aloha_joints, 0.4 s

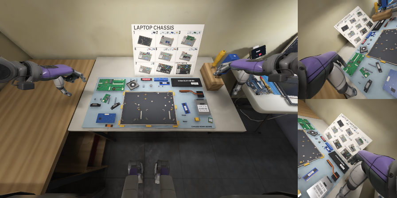R joints 59 94 -45 123 77 -44 17, 430 -334 205, 0 0 -100, 94 33 0, 96, tips 15 -12 123, 21 106 124, 4 106 125, -13 107 122. L joints 67 92 -56 120 82 -40 5, 429 331 178, -1 -1 -100, -90 44 0, 50, tips 15 -2 124, 15 -90 125, 6 -44 75, -10 -40 66. Torso joints 438. Base. Head 0 60. Camera 150 0 544, 50 0 -87, 0 -100 0
[1.162, 1.600, -0.973, 2.094, 1.426, -0.698, 0.083, 0.52, 0.015, -0.002, 0.124, 0.015, -0.090, 0.125, 0.006, -0.044, 0.075, -0.010, -0.040, 0.066, 1.036, 1.638, -0.778, 2.153, 1.345, -0.761, 0.292, 1.00, 0.015, -0.012, 0.123, 0.021, 0.106, 0.124, 0.004, 0.106, 0.125, -0.013, 0.107, 0.122, 0.438, 0.000, 0.000, 0.000, -0.001, 1.048]

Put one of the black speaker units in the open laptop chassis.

[1.119, 1.509, -0.993, 1.922, 1.787, -0.726, -0.545, 0.34, 0.016, -0.014, 0.109, 0.016, -0.079, 0.110, 0.006, -0.044, 0.075, -0.010, -0.040, 0.066, 1.036, 1.638, -0.778, 2.153, 1.346, -0.762, 0.292, 1.00, 0.015, -0.012, 0.123, 0.021, 0.106, 0.124, 0.004, 0.106, 0.125, -0.013, 0.107, 0.122, 0.438, 0.000, 0.000, 0.000, -0.002, 1.047]
